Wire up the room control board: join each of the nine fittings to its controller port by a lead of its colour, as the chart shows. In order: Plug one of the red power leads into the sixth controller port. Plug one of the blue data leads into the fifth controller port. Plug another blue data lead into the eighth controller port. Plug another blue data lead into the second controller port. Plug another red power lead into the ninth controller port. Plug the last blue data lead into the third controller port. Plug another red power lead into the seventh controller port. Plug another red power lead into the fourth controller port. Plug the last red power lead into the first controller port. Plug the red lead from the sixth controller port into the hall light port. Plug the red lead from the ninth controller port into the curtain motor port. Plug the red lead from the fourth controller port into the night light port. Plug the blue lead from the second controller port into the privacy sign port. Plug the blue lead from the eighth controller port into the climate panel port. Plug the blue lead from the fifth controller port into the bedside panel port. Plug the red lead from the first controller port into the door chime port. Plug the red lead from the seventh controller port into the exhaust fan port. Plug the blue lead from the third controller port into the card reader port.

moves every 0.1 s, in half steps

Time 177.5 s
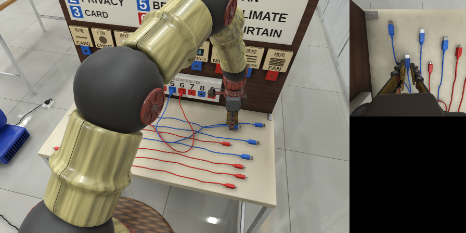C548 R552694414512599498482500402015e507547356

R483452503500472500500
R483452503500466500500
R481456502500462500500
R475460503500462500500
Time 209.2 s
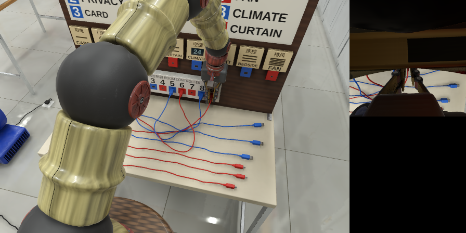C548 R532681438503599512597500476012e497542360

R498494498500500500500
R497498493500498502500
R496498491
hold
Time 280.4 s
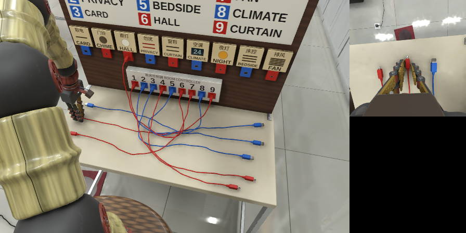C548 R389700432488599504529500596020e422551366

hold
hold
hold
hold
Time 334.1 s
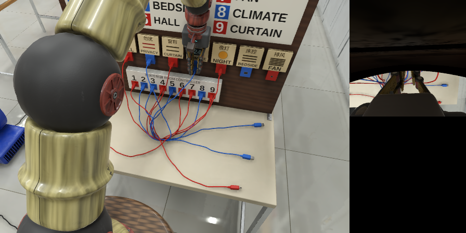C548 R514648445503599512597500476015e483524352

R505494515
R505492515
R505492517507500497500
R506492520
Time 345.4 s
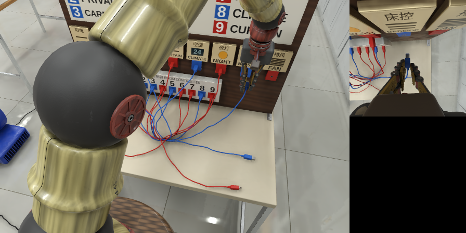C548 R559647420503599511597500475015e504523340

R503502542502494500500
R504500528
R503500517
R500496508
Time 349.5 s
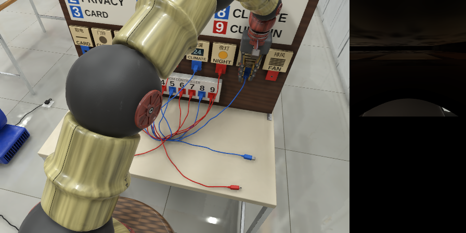C548 R562649435502599511598500479024e507533349

R498484491
R494472482500504500500
R490464469500510500500
R488464452500518500500
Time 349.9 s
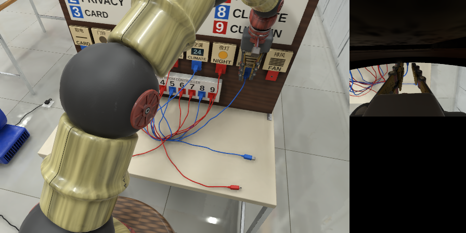C548 R561645433502599511597500477024e506529346

R483470435500526500500
R480484422500532500500
R479502414500534500500
R480520412500536500500
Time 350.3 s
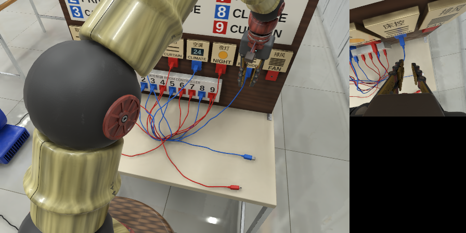C548 R558642416505599511590500456024e501518336

R477532413500538500500
R477536415498538500500
R477538413498538500500
R477538413500538500500
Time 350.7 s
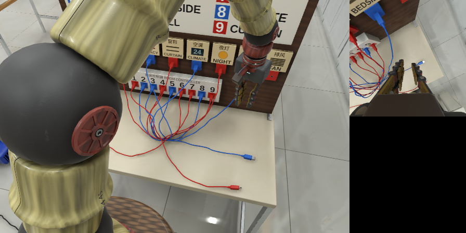C548 R553650398508599509574500433024e498514328

R477540413500538500500
R477538413498536500500
R477540413498536500497
R477540413500538500500
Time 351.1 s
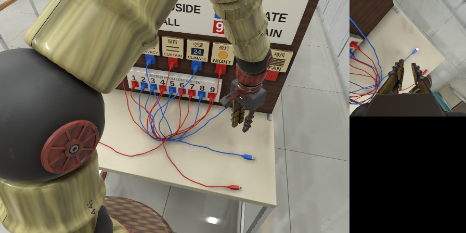C548 R549659380510599507553500415024e497512322

R477540413500538500500
R477538413498538500500
R477538413498538500500
R480542418498538500500
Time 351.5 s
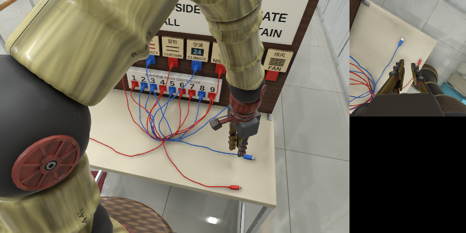C548 R545668362512599504527501404021e497512318

R481548424500536500500
R486558442500534500500
R491568457498530500500
R495570476498524500500
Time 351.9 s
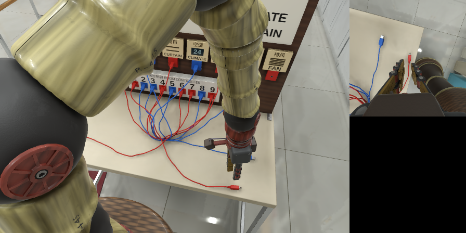C548 R542681349512599501502501400021e501518318

R496564489498516498500
R499548496500508498500
R496530497
R498512498
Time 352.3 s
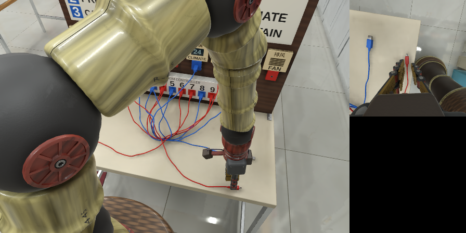C548 R542692348512599499494500400021e505527321

hold
hold
hold
R500502500500502500500
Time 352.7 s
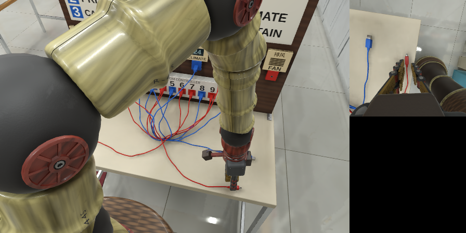C548 R542693348512599500494500400021e505527321

R500508502500504500500
R502516502500504500500
R502520502
R500520500500502500500
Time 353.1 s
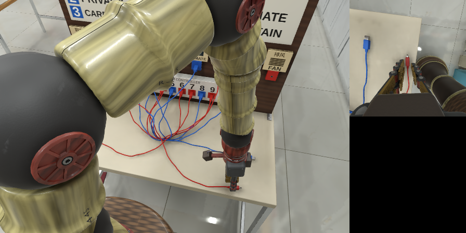C548 R543696349512599499492500400021e507531323

R498518498
R498514498500502498500
R500508500
hold
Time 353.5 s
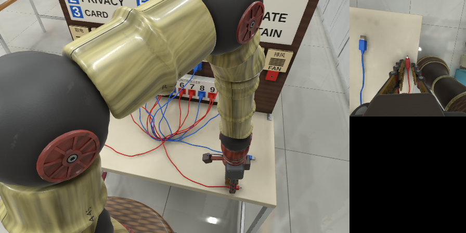C548 R543700349512599499491500400021e507534323

hold
R498498498500500500479
hold
hold
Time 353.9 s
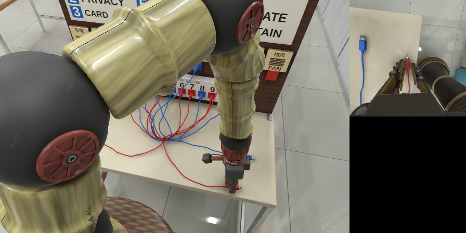C548 R543700349512599499491500400021e508534323

hold
hold
R498498500
hold
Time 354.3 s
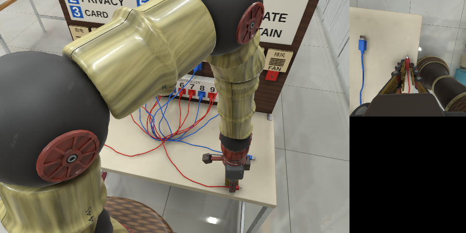C548 R543700349512599499491500400013e508534323

hold
hold
hold
R496490499
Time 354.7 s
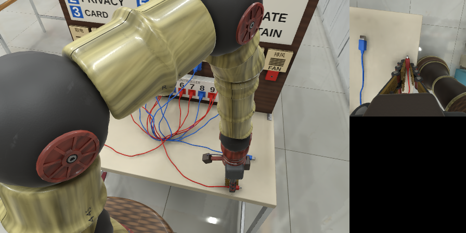C548 R543700349512599499491500400012e507534323

R491478502500498500500
R485462511500496500500
R475448519500492500500
R468432534500486500500
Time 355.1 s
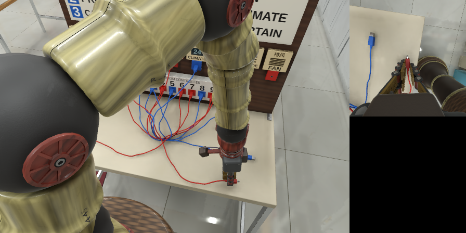C548 R539692352513599500495500400012e503529323

R461420547500480502500
R456416554500478502500
R453418558500476502500
R445424558500476502500
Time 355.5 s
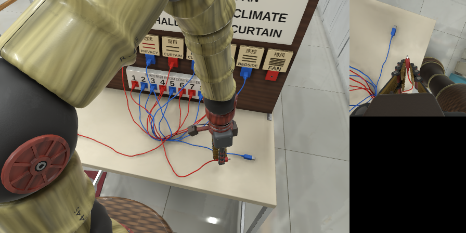C548 R531675363513599501512500401012e493517322

R437432558500476502500
R427448556500476502500
R417460556502476502500
R407470554502474502500
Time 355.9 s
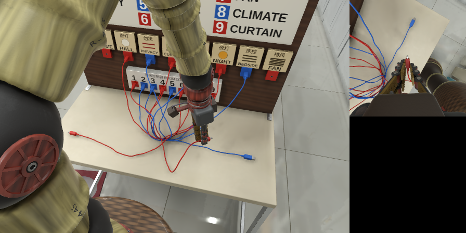C548 R515665375513599503529500404012e481510322

R403474553502474502500
R401476553500476502500
R401476553500476502500
R403476553502474502500
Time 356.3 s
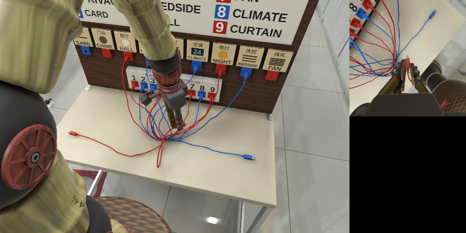C548 R494660387512599505546499411012e471508323

R403478551502474502500
R403478551501476504500
R403476551499476504500
R403476553500476502500
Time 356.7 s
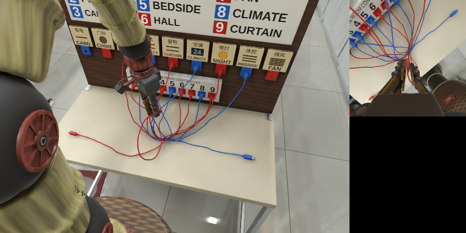C548 R474656398511599507561499421012e462507326

R403478553502476502500
R403476551502474502500
R406476550502474502500
R405476552500476502500
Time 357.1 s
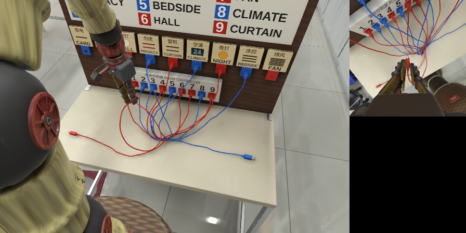C548 R453651409509599509574499433012e454507329

R405476554500476502500
R405478554502474502500
R409478554502474502500
R420482561500476502500
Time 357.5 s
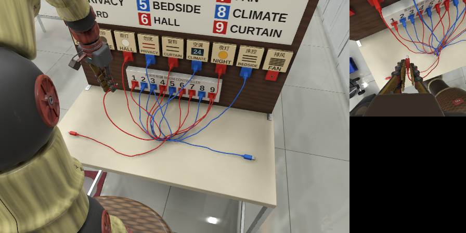C548 R434647421508599510585499448012e445510335

R429486573502476502500
R443492584502476502500
R454496592502476502500
R461498596502476502500
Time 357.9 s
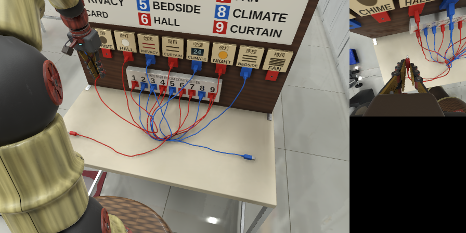C548 R423646437505599511592499461012e440517346

R467500597502478500500
R477500591502482500500
R487502581502486500500
R500502566504490503500
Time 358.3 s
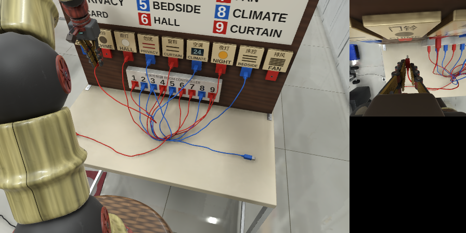C548 R417647459504599511597499475012e437529359

R508504549
R510502531
R506498518
R504496509
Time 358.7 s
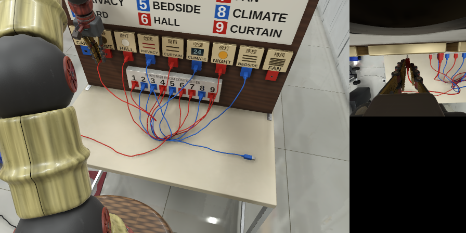C548 R418648466503599512597500476012e437535364

hold
hold
hold
hold
